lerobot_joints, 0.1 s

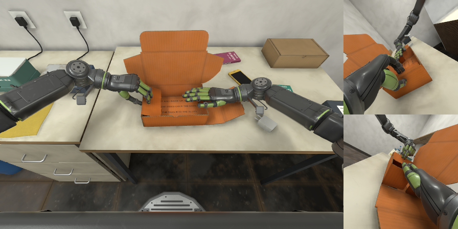R joints 55 48 -72 78 141 -59 -83, 463 -127 7, -10 52 -85, 12 85 51, 28, tips 51 105 74, 27 143 97, 4 154 102, -18 144 97, -40 123 85. L joints 62 51 -72 91 135 -53 -75, 463 106 75, 0 -48 -87, -3 87 -48, 20, tips 15 -29 124, 23 -64 124, 6 -66 125, -10 -40 64, -22 -39 58. Torso joints 409. Base. Head 0 55. Camera 91 2 517, 57 0 -82, 0 -100 0
{"right_j1.pos": 54.8, "right_j2.pos": 47.8, "right_j3.pos": -72.0, "right_j4.pos": 78.3, "right_j5.pos": 141.2, "right_j6.pos": -58.8, "right_j7.pos": -83.3, "right_grip.pos": 29, "right_thumb_x.pos": 50.8, "right_thumb_y.pos": 105.3, "right_thumb_z.pos": 73.9, "right_index_x.pos": 26.7, "right_index_y.pos": 143.1, "right_index_z.pos": 96.7, "right_middle_x.pos": 4.3, "right_middle_y.pos": 153.6, "right_middle_z.pos": 102.1, "right_ring_x.pos": -17.7, "right_ring_y.pos": 144.5, "right_ring_z.pos": 97.2, "right_little_x.pos": -39.9, "right_little_y.pos": 123.4, "right_little_z.pos": 84.7, "left_j1.pos": 61.6, "left_j2.pos": 50.9, "left_j3.pos": -71.5, "left_j4.pos": 90.9, "left_j5.pos": 135.0, "left_j6.pos": -53.3, "left_j7.pos": -75.4, "left_grip.pos": 21, "left_thumb_x.pos": 15.2, "left_thumb_y.pos": -29.4, "left_thumb_z.pos": 124.1, "left_index_x.pos": 23.3, "left_index_y.pos": -64.1, "left_index_z.pos": 124.5, "left_middle_x.pos": 6.1, "left_middle_y.pos": -65.6, "left_middle_z.pos": 125.2, "left_ring_x.pos": -9.7, "left_ring_y.pos": -40.2, "left_ring_z.pos": 64.1, "left_little_x.pos": -21.5, "left_little_y.pos": -39.3, "left_little_z.pos": 58.3, "t1.pos": 409.2, "forward.pos": 0.0, "left.pos": 0.0, "turn_left.pos": 0.0, "pan.pos": 0.0, "tilt.pos": 55.0}

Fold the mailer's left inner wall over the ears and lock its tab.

{"right_j1.pos": 54.3, "right_j2.pos": 46.8, "right_j3.pos": -73.1, "right_j4.pos": 76.4, "right_j5.pos": 140.9, "right_j6.pos": -59.8, "right_j7.pos": -82.3, "right_grip.pos": 30, "right_thumb_x.pos": 49.8, "right_thumb_y.pos": 104.3, "right_thumb_z.pos": 75.9, "right_index_x.pos": 26.6, "right_index_y.pos": 143.1, "right_index_z.pos": 96.6, "right_middle_x.pos": 4.1, "right_middle_y.pos": 153.1, "right_middle_z.pos": 102.3, "right_ring_x.pos": -17.6, "right_ring_y.pos": 144.0, "right_ring_z.pos": 97.7, "right_little_x.pos": -40.8, "right_little_y.pos": 118.4, "right_little_z.pos": 90.7, "left_j1.pos": 68.9, "left_j2.pos": 49.5, "left_j3.pos": -77.4, "left_j4.pos": 93.2, "left_j5.pos": 124.7, "left_j6.pos": -53.0, "left_j7.pos": -64.0, "left_grip.pos": 5, "left_thumb_x.pos": 16.0, "left_thumb_y.pos": -36.3, "left_thumb_z.pos": 122.7, "left_index_x.pos": 22.8, "left_index_y.pos": -62.5, "left_index_z.pos": 124.3, "left_middle_x.pos": 6.1, "left_middle_y.pos": -63.6, "left_middle_z.pos": 124.2, "left_ring_x.pos": -9.8, "left_ring_y.pos": -40.2, "left_ring_z.pos": 63.5, "left_little_x.pos": -21.4, "left_little_y.pos": -39.2, "left_little_z.pos": 57.7, "t1.pos": 408.7, "forward.pos": 0.0, "left.pos": 0.0, "turn_left.pos": 0.0, "pan.pos": -0.1, "tilt.pos": 54.9}
